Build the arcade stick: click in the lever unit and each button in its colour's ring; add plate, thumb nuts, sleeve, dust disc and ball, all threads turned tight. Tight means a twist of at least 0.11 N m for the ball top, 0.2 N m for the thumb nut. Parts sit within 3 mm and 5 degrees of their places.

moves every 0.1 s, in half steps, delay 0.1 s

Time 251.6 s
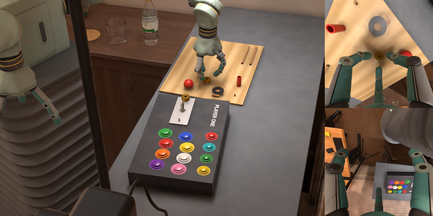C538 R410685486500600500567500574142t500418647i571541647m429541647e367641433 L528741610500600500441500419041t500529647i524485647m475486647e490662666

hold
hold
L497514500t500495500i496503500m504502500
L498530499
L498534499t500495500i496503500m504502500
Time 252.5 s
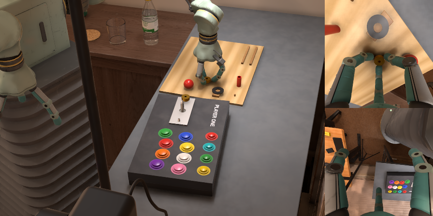C538 R410685486500600500567500574142t500418647i571541647m429541647e367641433 L528747609499600500441500419027t500521647i519489647m481489647e491663665

L497496500501498498500t500495500i496502500m505502500
L497484498501496498500t500499499i498501499m502501499
L495470494500490500500t500496497i493504496m506504496
L492456481498480499500t500492495i488507493m511507493
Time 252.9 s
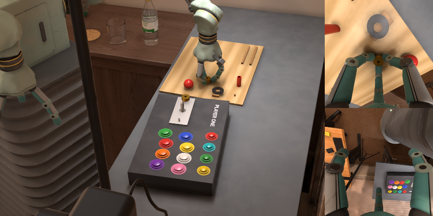C538 R410685486500600500567500574142t500418647i571541647m429541647e367641433 L528747610500600500442500419022t500518647i517491647m483490647e491663665

L485452471500466500500t500489495i486508492m514508492
L482454461500456500500i487507493
L481458455500450500500i487506494
L481464455500448500500
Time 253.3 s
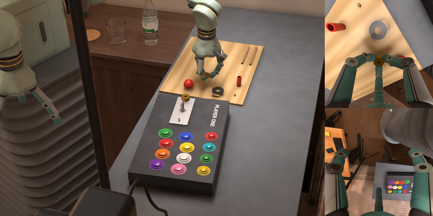C538 R410685486500600500567500574142t500418647i571541647m429541647e367641433 L527740606500600500454500411019t500517646i516492646m484491646e491662664

L481468455500448500500
L478470456500448500500
L480472454500448500500
L480472454500448500500e525496471
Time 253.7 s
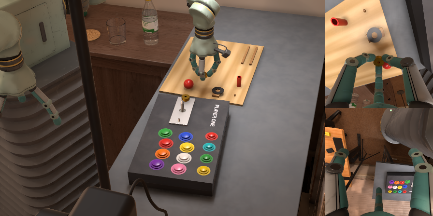C538 R410685486500600500567500574142t500418647i571541647m429541647e367641433 L524735599500600500481500402019t500517646i515492646m484491646e494662662

L480474454500448500500e526496469
L478474456500448500500e526494469
L478476456500448500500
L480476457500446500500
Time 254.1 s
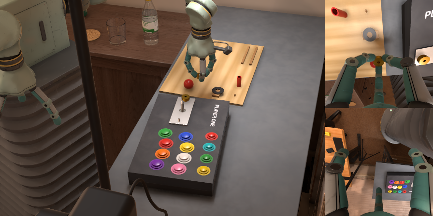C538 R410685486500600500567500574142t500418647i571541647m429541647e367641433 L522732593500600500507500400019t500517646i515492646m484491646e497662657

L481476455500446500500
L481476455500448500500
L480478454500448500500
L478478456500448500500t500491496m513509493
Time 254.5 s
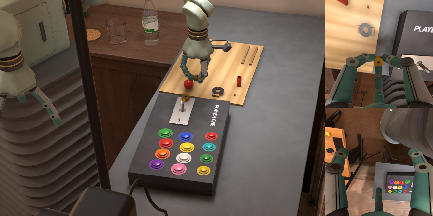C538 R410685486500600500567500574142t500418647i571541647m429541647e367641433 L519728585500600500538500408019t500517646i515492646m484491646e501662653

L478478456500448500500
L480478457500448500500
L481478455500448500500
L481478455500448500500
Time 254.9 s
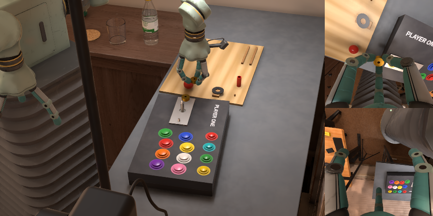C538 R410685486500600500567500574142t500418647i571541647m429541647e367641433 L516726578500600500560500420019t500517646i515492646m484491646e504662647

L480480454500448500500
L480480454501446498500
L478480456501446498500
L480480454500448500500
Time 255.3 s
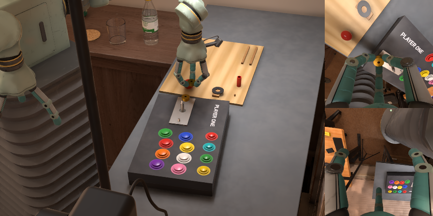C538 R410685486500600500567500574142t500418647i571541647m429541647e367641433 L513722570500600500582500443019t500517646i515492646m484491646e507663641

L480482457500448500500
L480484457500448500500
L481486455500448500500
L481486455500448500500
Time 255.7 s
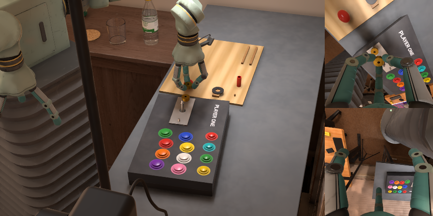C538 R410685486500600500567500574142t500418647i571541647m429541647e367641433 L511720564500600500594500466019t500517646i515492646m484491646e510663634

L481488455500448500500e516502447
L480490457500448500500
L480490457500448500500
L480494457500448500500
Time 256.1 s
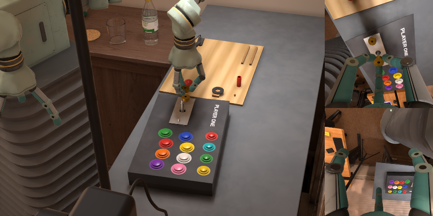C538 R410685486500600500567500574142t500418647i571541647m429541647e367641433 L508718557500600500600500494019t500517646i515492646m484491646e513664626

L478496456500448500500
L480502454500446500500
L481508455500446500500
L480522457500448500500
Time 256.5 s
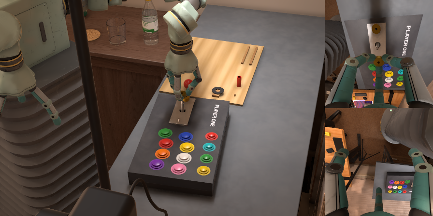C538 R410685486500600500567500574142t500418647i571541647m429541647e367641433 L505718549500600500597500526019t500517646i515492646m484491646e514666619

L480534460500452500500
L484546468500462500500i487505493
L490550480498474499500
L494544491498486499500
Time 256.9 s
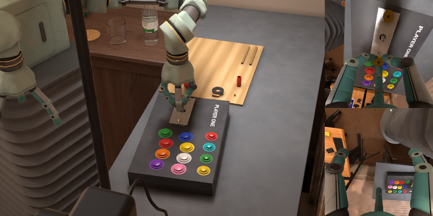C538 R410685486500600500567500574142t500418647i571541647m429541647e367641433 L502723542500600500586500551019t500517646i515491646m484491646e515671611

L497532498
L497518500
hold
hold
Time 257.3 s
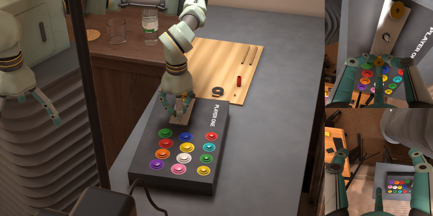C538 R410685486500600500567500574142t500418647i571541647m429541647e367641433 L502729541500600500583500556019t500517646i514491645m483492646e514675610

hold
Li488506494m514507493
hold
hold
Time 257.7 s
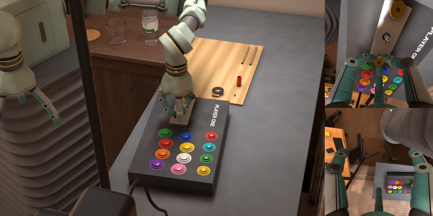C538 R410685486500600500567500574142t500418647i571541647m429541647e367641433 L502730541500600500583500556019t500517646i514491645m483492646e514676610

hold
L499498502
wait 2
L499502504
L501506506
L501510506
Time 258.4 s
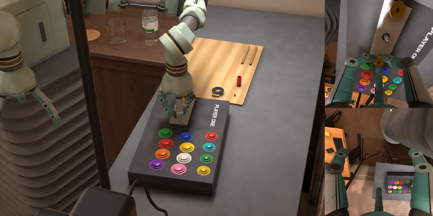C538 R410685486500600500567500574142t500418647i571541647m429541647e367641433 L502730541500600500583500556019t500517646i515491646m483491646e514676611

L500510503
L499510502i489507495m515507493
L499508502
L497508500
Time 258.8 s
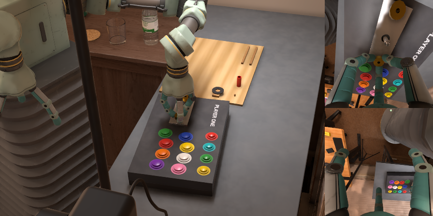C538 R410685486500600500567500574142t500418647i571541647m429541647e367641433 L502732542500600500583500556019t500517646i515492646m484491646e514677611

L497506500i487506494
hold
hold
L497500500502516501500t499489495i485507492m516510491
L496500499502536501500t499487494i482508490m518511489
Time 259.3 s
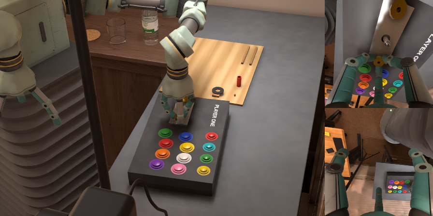C538 R409685486500600500567500574142t500418647i571541647m429541647e367641433 L502733542500600499583500556019t500517646i515492646m484491646e514677611

L496500499500576500500
L496500499500610500500m519510489
L497498500500638500500
L496500499500650500500
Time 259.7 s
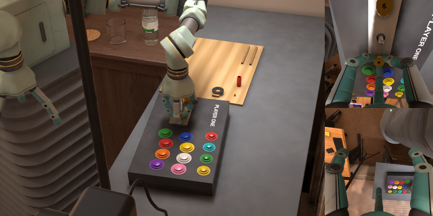C538 R410685486500600500567500574142t500418647i571541647m429541647e367641433 L502733542500600500596500529019t500517646i515492646m484492646e514675611

L496500499500654500500
L496498499500654500500
L494498501500654500500
L494498501500654500500
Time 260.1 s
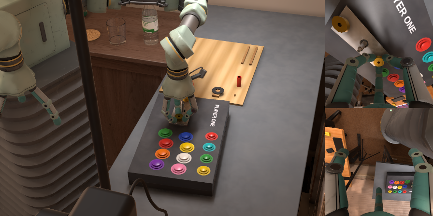C538 R410685486500600500567500574142t500418647i571541647m429541647e367641433 L502733541500600500591500459019t500517646i515492646m484492646e515670611

L494500501499654502500
L496500502499654502500
L496498502500654500500
L496498502500654500500
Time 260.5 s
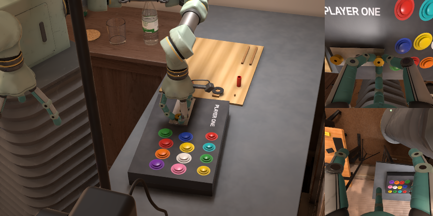C538 R410685486500600500567500574142t500418647i571541647m429541647e367641433 L502733541500600500531500405019t500517646i515492646m484491646e516665610

L496498502500654500500
L496500502502654501500
L496498502500654500500
L496498502500654500500
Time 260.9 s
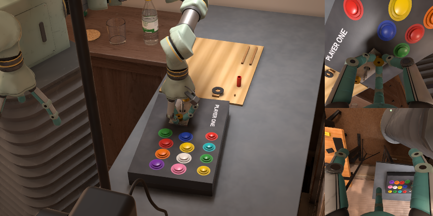C538 R410685486500600500567500574142t500418647i571541647m429541647e367641433 L502733541500600500441500419019t500517646i515492646m484491646e516660609

L496498502500654500500
L498498503500654500500
L498498503500654500500
L498498503500652500500e498466486
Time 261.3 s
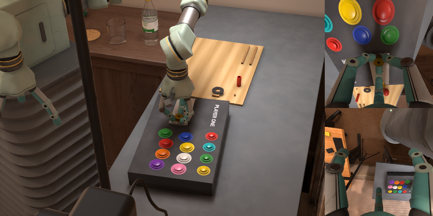C538 R410685486500600500567500574142t500418647i571541647m429541647e367641433 L502733541500600500400500490019t500517646i515492646m484491646e516655608

L499498502500652500500
L499498502500648500500
L499498502500622500500
L499498502500592500500
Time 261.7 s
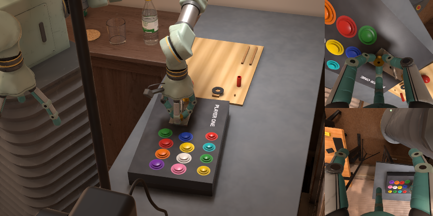C538 R409685486500600500567500574142t500418647i571541647m429541647e367641433 L502733541500600500419500559019t500517646i515492646m484491646e516650606

L499498502500568500500
L499498502500556500500
L497498500500552500500e499484489
L497498500500548500500e492450471
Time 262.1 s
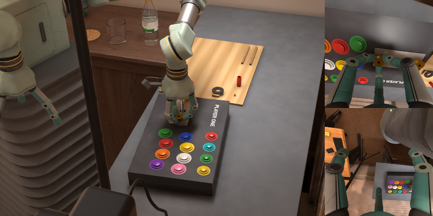C538 R410685486500600500567500574142t500418647i571541647m429541647e367641433 L502733541500600500463500593019t500517646i515492646m484491646e515648606

L497498500500536500500e492446471
hold
hold
hold
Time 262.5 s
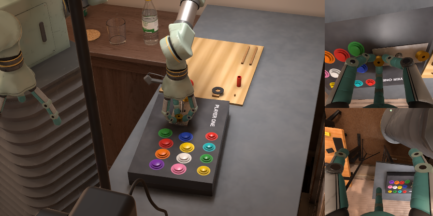C538 R410685486500600500567500574142t500418647i571541647m429541647e367641433 L502733542500600500485500599019t500517646i515492646m484492646e514641602

L499498502
hold
L499494502t500493497i491504496m510506495e498494493
L500488500t500501500i499500500m500501500e496484492
L498486499500474500500t500502500i501499500m499499500e496484492
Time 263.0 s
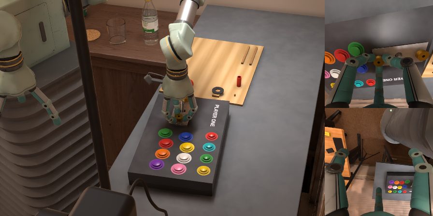C538 R410685486500600500567500574142t500418647i571541647m429541647e367641433 L502733542500600500485500599019t500517646i515491646m483491646e514640602

L498486499500430500500t500503500i502499500m498499500
L497490500500388500500
L498496503500362500500e508538516
L498498503500352500500
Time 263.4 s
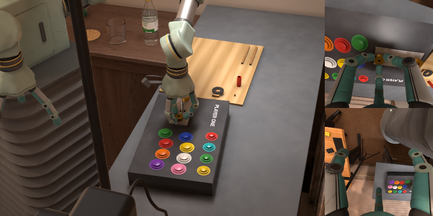C538 R409685486500600500567500574142t500418647i571541647m429541647e367641433 L502731541500600500450500587025t500521646i517490646m481490646e514639602

L498498503500348500500
L499498502501346498500i501499500
L499498502501346498500t500501500m500499500
L497498500501348498500i501499500
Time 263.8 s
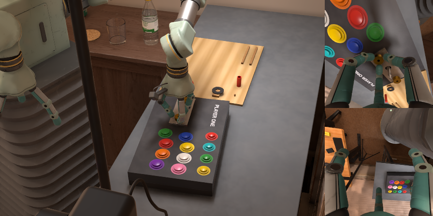C538 R410685486500600500567500574142t500418647i571541647m429541647e367641433 L502732541500600500403500522026t500521646i518490646m481490646e515645605

L497498500498348499500
L499498502500348500500t500501500
L499498502500346500500
L499498502500348500500
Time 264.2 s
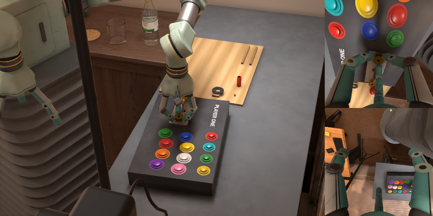C538 R410685486500600500567500574142t500418647i571541647m429541647e367641433 L502732541500600500418500443027t500522646i519489646m481489646e515649607

L497498500501348498500i501500500
L497496500501348498500
L497496500501346498500
L499496502500346500500
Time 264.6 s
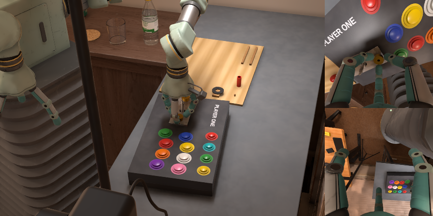C538 R410685486500600500567500574142t500418647i571541647m429541647e367641433 L502732541500600500487500401028t500522646i519489646m481489646e516654608

L499498502500348500500m499499500
L498498503500348500500e500524503
L497498500501348498500
L497498500501348498500
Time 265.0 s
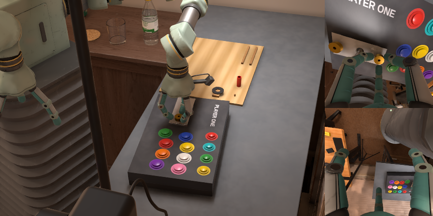C538 R410685486500600500567500574142t500418647i571541647m429541647e367641433 L502732541500600500565500424029t500522646i520489646m480489646e516659609

L497498500501348498500i500499500
L497498500501348498500
L499496502501346498500
L498498503500346500500
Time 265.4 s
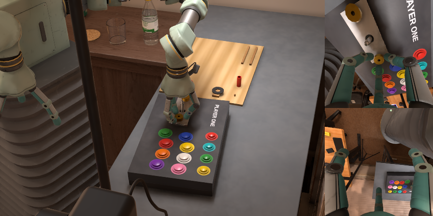C538 R410685486500600500567500574142t500418647i571541647m429541647e367641433 L502732541500600500600500496029t500522646i519489646m480489646e516663610

L499498502500346500500
L499498502500348500500
L497498500501348498500
L497498500501348498500e497532498
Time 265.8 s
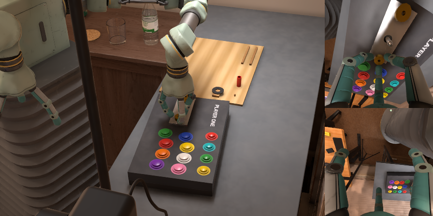C538 R410685486500600500567500574142t500418647i571541647m429541647e367641433 L502732541500600500570500572029t500522646i519489646m480489646e515668611

L497498500501348498500
L497498500500372500500
L497496500498416499500
hold
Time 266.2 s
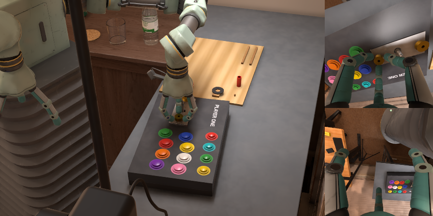C538 R410685486500600500567500574142t500418647i571541647m429541647e367641433 L502732541500600500499500600029t500522646i519489646m480489646e515673611

L499496502
hold
hold
L497502500t500496500i496502500m504502500
L497506500500508500500
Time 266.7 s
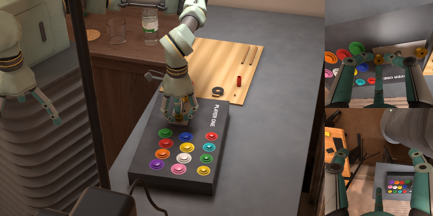C538 R410685486500600500567500574142t500418647i571541647m429541647e367641433 L502732541500600500488500599029t500522646i519489646m480489646e514675611

L497508500500546500500t500496500i496502500m504502500
L499504502500592500500t500501500i496503500m504502500
L499500502500630500500i496503500m499500500
L497498500500646500500t500496499i496503498m505502498
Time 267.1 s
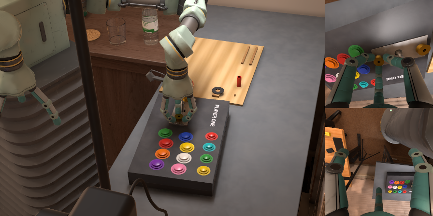C538 R410685486500600500567500574142t500418647i571541647m429541647e367641433 L502733541500600500507500600023t500520647i516491647m483490647e515674611

L497498500500652500500t500490497i489507494m512506494e506458492
L499498502500652500500t500486494i484511489m518510490
L499498502500654500500t500485492i483512488m519510489
L499496502500654500500t500485493i484512489m518510490
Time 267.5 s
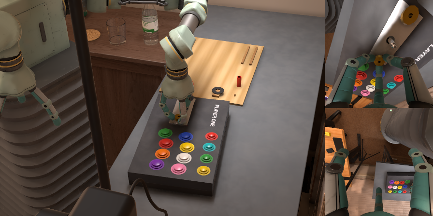C538 R410685486500600500567500574142t500418647i571541647m429541647e367641433 L502733541500600500577500564019t500518646i513490646m484492646e515668610

L499496502500654500500t500486493
L499496502500654500500
L497496500500654500500
L497496500500654500500
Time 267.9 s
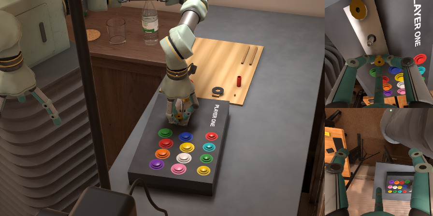C538 R410685486500600500567500574142t500418647i571541647m429541647e367641433 L502733542500600500599500486019t500518646i513490646m485492646e516663610

L497496500499654502500
L497496500499652502500
L497496500499652502500
L497496500500654500500i485513490m517510490e500468487
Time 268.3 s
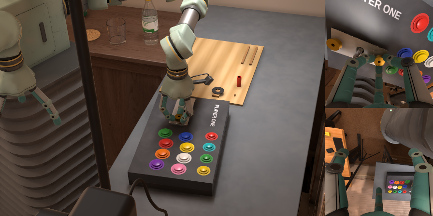C538 R410685486500600500567500574142t500418647i571541647m429541647e367641433 L502733542500600500556500417018t500518646i513490646m485492646e516659609

L496496499500654500500
L496496499500654500500t500488494i488512492m514508492
L496496499500654500500t500486494i486513491m516510491
L496496499500654500500t500486493i485513490m516511490
